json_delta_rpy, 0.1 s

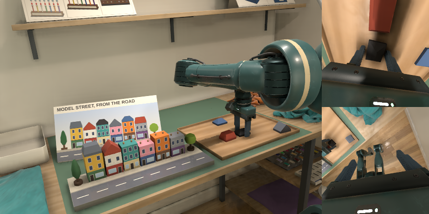R 346 -262 1098, 1 12 -99, -12 -99 -12, 110. L 425 138 796, 0 0 -100, 98 22 0, 55. Base. Camera -555 619 1290, 94 -13 -32, -16 -98 -7

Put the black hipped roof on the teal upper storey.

{"left": {"position": {"x": -0.2, "y": 0.4, "z": 0.3}, "grip": 0.13}}
